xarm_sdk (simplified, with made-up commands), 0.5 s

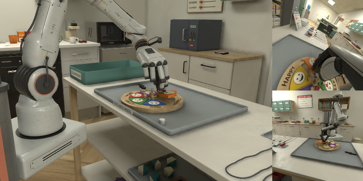R 469 -292 81, 0 -18 -98, -64 -76 13, 2, tips 22 54 176, 34 76 178, 8 80 177, -14 60 82, -31 58 74. Base. Camera -505 -677 366, 85 44 -28, 46 -89 1
arm.set_servo_cartesian([469.0, -291.8, 80.8, 172.3, -6.6, -39.2])
arm.set_gripper_position(15)
arm.move_thumb(21.8, 54.1, 176.1)
arm.move_index(34.0, 76.1, 177.8)
arm.move_middle(8.4, 79.6, 177.4)
arm.move_ring(-14.1, 59.8, 81.6)
arm.move_little(-30.9, 58.2, 74.1)
base.move(0.0, 0.0, 0.0)

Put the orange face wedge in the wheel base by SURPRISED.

arm.set_servo_cartesian([470.4, -289.3, 72.4, 172.8, -6.6, -41.2])
arm.set_gripper_position(0)
arm.move_thumb(22.4, 59.5, 174.5)
arm.move_index(33.3, 73.7, 176.9)
arm.move_middle(8.7, 76.4, 176.2)
arm.move_ring(-14.4, 59.3, 81.7)
arm.move_little(-30.4, 58.2, 74.0)
